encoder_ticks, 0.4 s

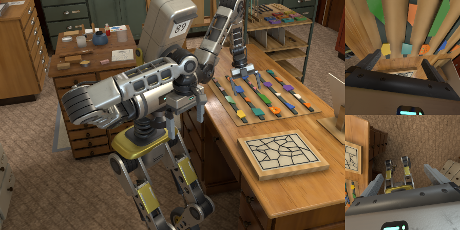R joints 137 38 -97 110 -48 98 -107, 318 -126 352, 0 0 -100, 0 -100 0, 110. L joints 1 143 -104 119 46 44 -2, 67 540 116, 40 -4 -91, 62 75 24, 110. Torso joints 345. Base. Camera 925 -707 931, -64 55 -54, 68 73 -5
3602,2485,947,3304,1501,3168,830,110,2059,3681,869,3397,2573,2543,2021,110,345,0,0,2048

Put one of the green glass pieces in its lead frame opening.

3602,2486,947,3304,1502,3168,830,110,1924,3700,828,3394,2558,2564,2063,110,345,0,0,2048
